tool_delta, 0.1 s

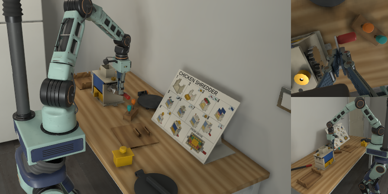R -88 715 1571, 0 100 0, 51 0 -86, 5. Base. Camera 827, 3 43 90, 100 -7 0

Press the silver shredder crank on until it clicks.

R500500499500500500495
